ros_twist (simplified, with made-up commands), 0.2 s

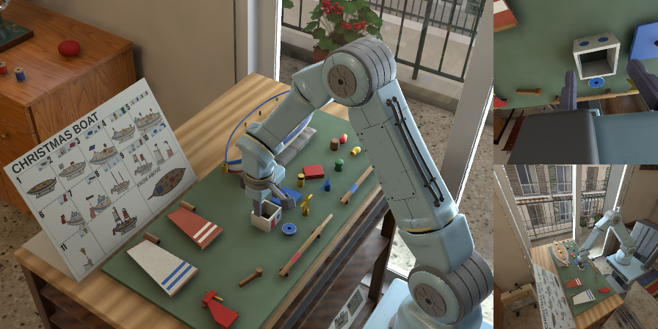R 516 -73 77, 0 0 -100, -1 -100 0, 64. Base. Camera -31 756 1054, 44 -62 -65, -82 -57 0

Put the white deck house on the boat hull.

twist: {linear: {x: 0.000, y: 0.000, z: -0.029}, angular: {x: 0.00, y: 0.00, z: 0.00}}
gripper: {position: 0.064}
cmd_vel: {linear: {x: 0.000, y: 0.000}, angular: {z: 0.00}}
